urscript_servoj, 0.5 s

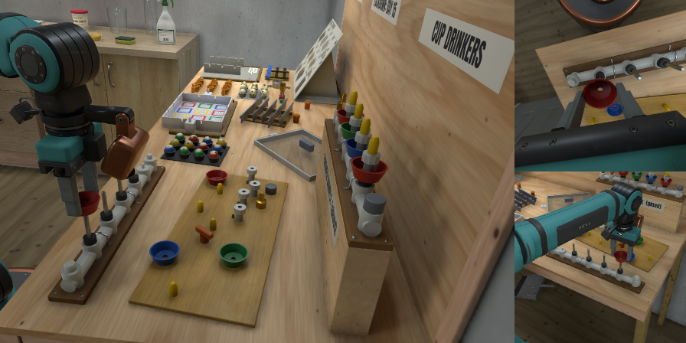R joints 16 -20 114 0 86 -15, 435 -109 136, 0 0 -100, 1 100 0, 51. Camera 729 -625 496, -3 88 -48, 100 6 6
servoj([0.2831, -0.3502, 1.9926, 0.0013, 1.4977, -0.2699])
rq_move(137)

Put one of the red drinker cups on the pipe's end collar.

servoj([0.2840, -0.3504, 2.0445, 0.0012, 1.4463, -0.2710])
rq_move(141)
